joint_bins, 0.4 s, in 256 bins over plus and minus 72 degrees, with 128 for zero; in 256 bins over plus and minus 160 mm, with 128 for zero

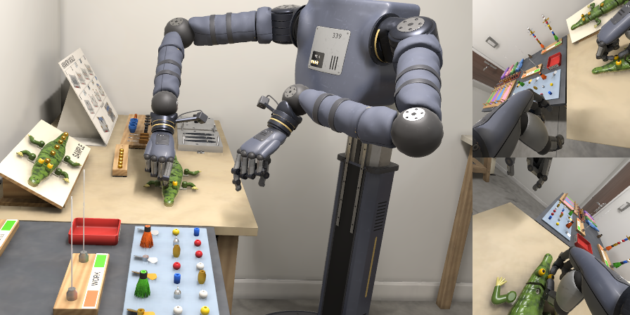R joints 78 46 -115 97 78 -19 -4, 510 -137 28, 2 4 -100, 52 85 4, 2, tips 18 34 106, 18 57 108, 6 45 62, -10 43 56, -22 41 51. L joints 57 40 -87 130 22 -91 88, 420 100 103, 0 0 -100, -100 0 0, 34, tips 15 -13 124, 15 -80 125, 6 -43 74, -10 -41 66, -21 -39 60. Torso joints 793. Base. Camera 1177 1020 527, -58 -76 -29, -81 59 9

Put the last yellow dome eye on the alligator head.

128 128 128 128 128 128 128 9 128 123 130 127 134 131 128 128 128 128 128 128 128 128 128 128 128 128 128 128 128 128 90 128 128 128 128 128 128 128 128 128 128 128 128 128 128 128 128 128 128 128
